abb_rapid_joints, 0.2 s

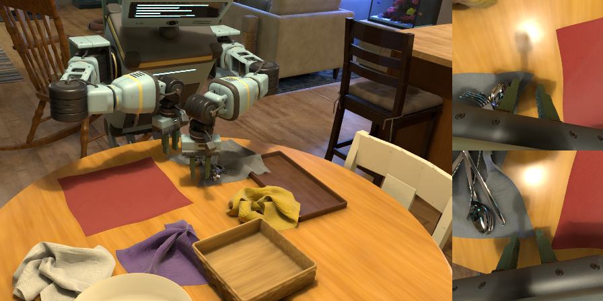R joints 127 30 -94 133 90 -86 83, 347 -86 39, 0 0 -100, 34 -94 0, 30. L joints 126 -2 -94 72 93 -87 51, 531 -74 37, 0 -1 -100, -39 -92 1, 30. Torso joints 289. Base. Camera 1532 -611 717, -75 47 -47, 51 86 5
T_ROB_R: MoveAbsJ [127.2,30.0,-94.0,133.1,89.8,-86.3,83.3], vmax, fine, tool0;
T_ROB_R: g_MoveTo 30.0;
T_ROB_L: MoveAbsJ [125.9,-1.6,-93.6,72.1,92.6,-86.6,50.7], vmax, fine, tool0;
T_ROB_L: g_MoveTo 30.2;
Set_torso [288.8];
Set_base [0.0,0.0,0.0];

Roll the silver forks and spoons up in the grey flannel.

T_ROB_R: MoveAbsJ [126.3,29.6,-95.5,132.5,88.0,-85.3,78.6], vmax, fine, tool0;
T_ROB_L: MoveAbsJ [125.3,-1.8,-94.9,71.8,92.6,-85.3,45.5], vmax, fine, tool0;
Set_torso [290.7];
Set_base [0.0,0.2,0.0];
